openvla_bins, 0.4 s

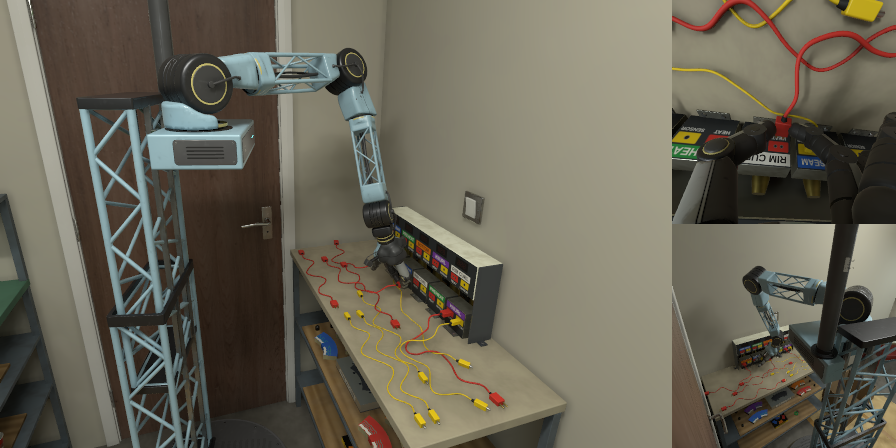R 223 197 1441, 32 82 47, -43 -31 85, 15, tips 0 -23 175, 30 125 157, 0 16 177, -30 118 163. Base. Camera 737, 2 -94 -34

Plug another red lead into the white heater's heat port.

145 126 135 128 126 127 1 128 128 128 128 128 128 128 128 128 128 128 128 128 128 128
